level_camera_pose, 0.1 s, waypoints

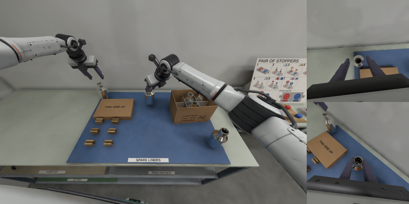R -21 392 511, -33 82 47, 82 0 58, 35. L -381 367 601, -3 91 42, 100 0 8, 66. Base. Head 9 45. Camera 1333, 0 71 71, 100 0 0
R495598378467582547582500558035 L405592400497591542600500508066 B500500500 E500500

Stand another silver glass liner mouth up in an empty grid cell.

R505584376468582547583500556025 L405593400497591542600500508066 E497499
